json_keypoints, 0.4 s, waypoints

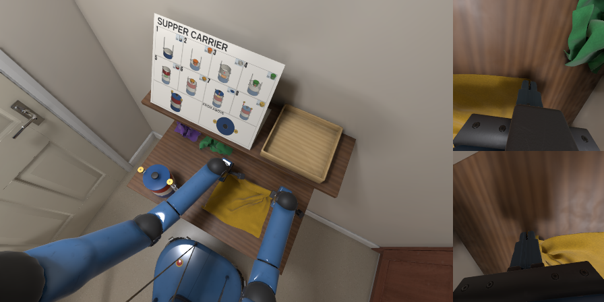R 596 -175 34, 31 4 -95, -95 4 -30, 2. L 595 82 34, 31 -7 -95, 95 -6 32, 2. Base. Camera 293 -51 1037, 36 17 -92, 47 -88 2
{"right": {"points": [559.2, -180.4, 148.1, 606.3, -175.6, 37.3, 585.6, -174.7, 30.7]}, "left": {"points": [557.7, 91.1, 147.3, 605.8, 81.6, 37.2, 584.9, 82.8, 30.2]}, "base": [0.0, 0.0, 0.000]}

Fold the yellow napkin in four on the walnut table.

{"right": {"points": [578.1, -178.6, 139.2, 624.5, -175.8, 28.0, 602.5, -174.8, 21.2]}, "left": {"points": [576.3, 89.1, 138.4, 623.1, 81.5, 27.6, 601.3, 82.9, 20.6]}, "base": [0.0, 0.6, 0.000]}
